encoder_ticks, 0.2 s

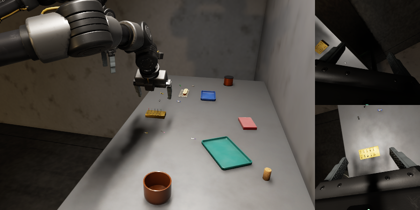R joints 103 16 -116 69 -42 16 -77, 716 -87 105, 31 39 -87, 78 -63 0, 110. L joints 118 10 -121 75 -72 33 153, 608 154 171, 0 0 -100, 0 100 0, 110. Torso joints 693. Camera 333 -880 472, 40 81 -42, 89 -45 -1
3224,2226,725,2838,1572,2229,1168,110,3386,2163,667,2903,1231,2421,3786,110,693

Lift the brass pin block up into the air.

3226,2227,724,2841,1573,2229,1170,110,3388,2164,666,2905,1232,2422,3787,110,668
